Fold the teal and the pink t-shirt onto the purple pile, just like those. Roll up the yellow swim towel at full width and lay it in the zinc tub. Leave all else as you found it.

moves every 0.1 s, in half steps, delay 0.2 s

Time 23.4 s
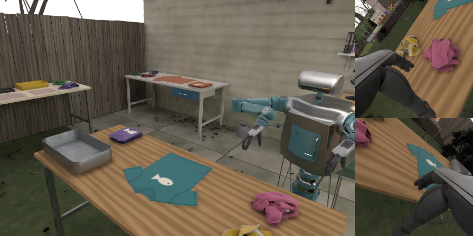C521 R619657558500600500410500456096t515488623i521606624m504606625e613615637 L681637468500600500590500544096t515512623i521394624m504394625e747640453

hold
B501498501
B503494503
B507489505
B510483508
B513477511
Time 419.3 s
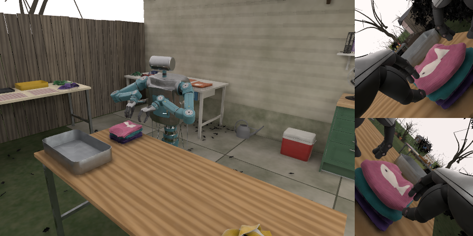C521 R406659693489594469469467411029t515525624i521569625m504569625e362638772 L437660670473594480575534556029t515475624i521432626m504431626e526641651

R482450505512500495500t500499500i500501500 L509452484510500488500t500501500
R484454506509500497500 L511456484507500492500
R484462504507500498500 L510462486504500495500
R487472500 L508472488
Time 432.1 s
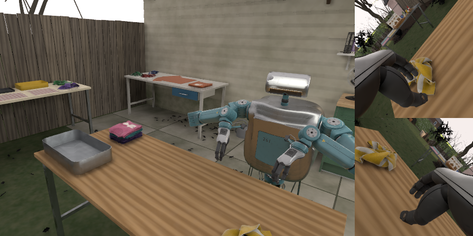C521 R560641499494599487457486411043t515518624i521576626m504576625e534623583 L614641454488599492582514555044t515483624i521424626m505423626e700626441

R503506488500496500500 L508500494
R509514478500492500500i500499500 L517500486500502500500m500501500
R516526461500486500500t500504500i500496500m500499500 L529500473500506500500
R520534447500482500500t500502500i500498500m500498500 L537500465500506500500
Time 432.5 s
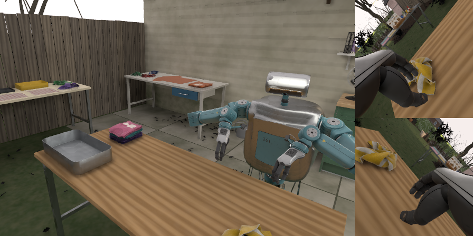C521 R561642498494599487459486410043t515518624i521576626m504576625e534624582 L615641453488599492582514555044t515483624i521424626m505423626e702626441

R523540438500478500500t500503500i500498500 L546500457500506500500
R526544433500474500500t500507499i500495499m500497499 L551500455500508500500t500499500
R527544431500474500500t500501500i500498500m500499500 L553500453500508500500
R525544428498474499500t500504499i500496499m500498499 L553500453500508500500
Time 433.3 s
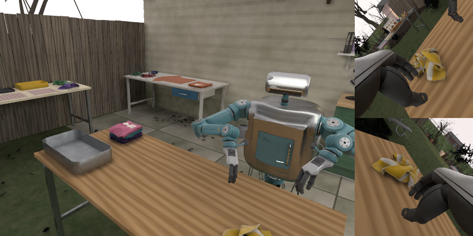C521 R571659471499599487490487401032t515524624i521570625m504573625e542634564 L635641436488599493588514546043t515482624i521424626m505424626e733621447

R514524460498486499500t500505499i500496499m500498500e514500473 L529500473500504500500
R510516474498492501500t500499500i499500500 L520500483
R504506487i500501501 L511500493
R501504496500498500500i500502501 L503500497
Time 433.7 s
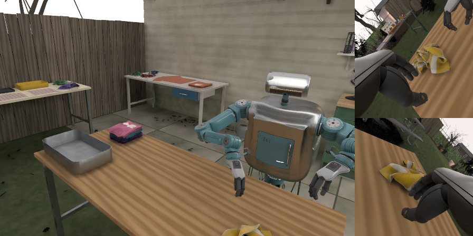C521 R575666461500599487503486401028t516527624i521568625m504571625e546634557 L642641429487599494589514542042t515482624i521425626m505424626e740617451

hold
hold
hold
hold
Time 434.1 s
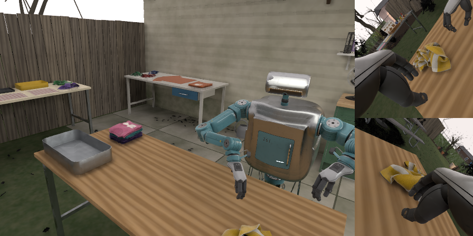C521 R575666460500599486504486401031t515524624i521570626m504570625e546634557 L643641428487599494589514543042t515482624i521425626m505424626e740617451

hold
L499502502
R499500502
hold
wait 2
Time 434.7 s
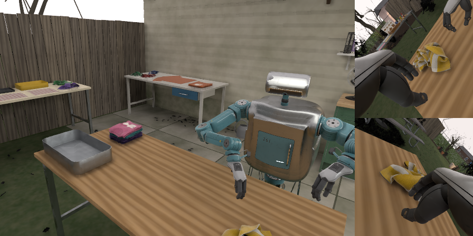C521 R575666460500599486504486401031t515524624i521570626m504570625e546634557 L643641428487599494589514543042t515482624i521425626m505424626e740617451

R509500492
R518500482500502500500t500499500i500501499
R530502469
R539504461502504501500m500501500
R545508455502506501500i500501500
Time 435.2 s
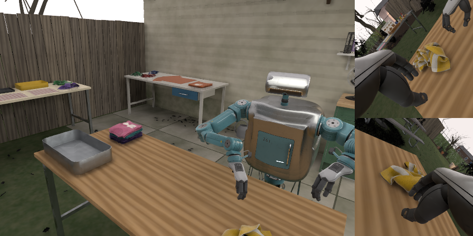C521 R577666458500599486503486401032t515523624i521570625m504570625e548635553 L643641428487599494589514543042t515482624i521425626m505424626e740617451

R546512451502506501500t500499500
R543514452502506501500
R541516454502506501500
R538518455502506501500
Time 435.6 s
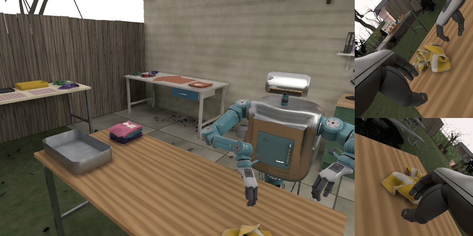C521 R587668448500599488500488401033t515523624i521571625m504571625e557635542 L643641428487599494589514543042t515482624i521425626m505424626e740617451

R536522454502506501500
R535530454504508499500e552490459
R530542455504510499500e550480457
R522550463e541478466
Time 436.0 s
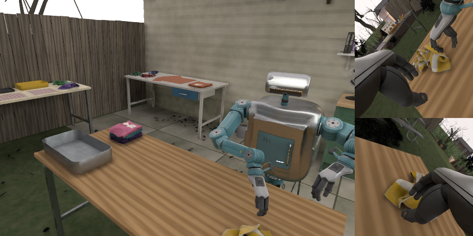C521 R595673439499600491495491401034t515522624i521571625m504571625e568634533 L643641428487599494589514543042t515482624i521425626m505424626e740617451

R511554476502504501500e532486478
R503552488e522496488
R501548496e514508496
R501538498
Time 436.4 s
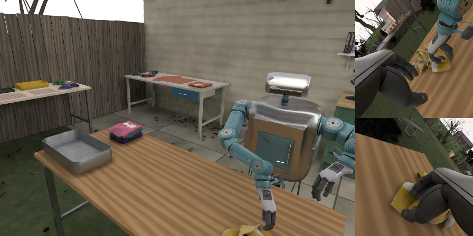C521 R598683432499600494490493401034t515522624i521571625m504571625e576631527 L643641428487599494589514543042t515482624i521425626m505424626e740617451

R500526500
R500514500
hold
hold
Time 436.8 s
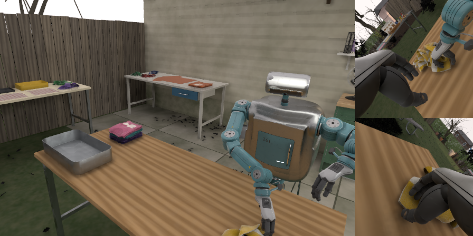C521 R598690431499600493490493401034t515522624i521571625m504571625e577633527 L643641428487599494589514543042t515482624i521425626m505424626e740617451

hold
Rt500501500
Rt500506500i500497500m500498500
Rt501512498i500494499m500496499
Rt501516497i500491498m500495499
Rt501510498m500496499
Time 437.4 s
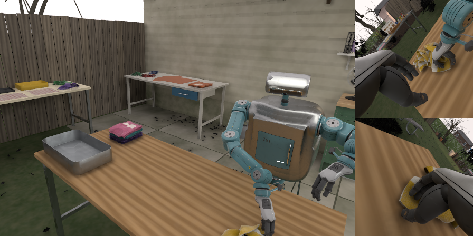C521 R599691431499600493490493401027t515527624i521568625m504570625e577633527 L643641428487599494589514543042t515482624i521425626m505424626e740617451

Rt501508498i500493499m500495500
Rt500506498i500495499
Ri500495500m500496500
R501502498t500505499i500496499m500496499
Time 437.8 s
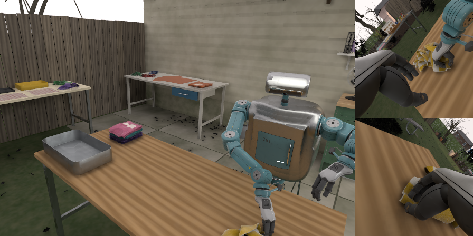C521 R599691431499600493490493401007t516539621i521560623m504563624e577633527 L643641428487599494589514543042t515482624i521425626m505424626e740617451

Ri500496499
Rt500505499i500496499m500497499
R500502500m500498500
Rt500505499i499495499m500498500
